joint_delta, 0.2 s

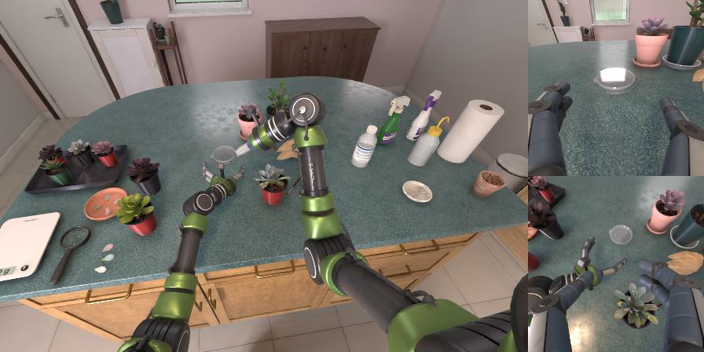R joints -5 37 105 -124 111 -99, 676 -51 1138, 61 32 -73, 53 -84 8, 62, tips 0 -40 146, 12 39 147, -12 39 146. L joints -12 18 83 50 -40 44, 781 40 960, 97 -2 -24, -5 -99 -11, 125, tips 0 72 145, 12 -71 147, -12 -70 147. Torso joints 593. Camera 114 -12 1600, 68 -10 -72, -15 -99 0

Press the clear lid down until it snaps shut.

R500500500500500500501t500499500i500500500m500500500 L499495509495499505500t500499500i500500500m500500500
